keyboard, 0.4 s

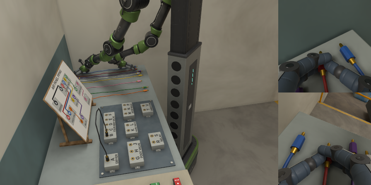R -93 807 1645, 84 53 14, 38 -38 -84, 0, tips 0 -7 142, 12 -2 142, -12 16 146. L -583 806 1574, -85 53 -1, 23 38 90, 0, tips 0 8 142, 12 2 142, -12 -15 147. Base. Camera 822, -3 54 84, 100 6 0

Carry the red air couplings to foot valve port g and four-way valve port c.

R> a1 r10 L> d1 r10 w1
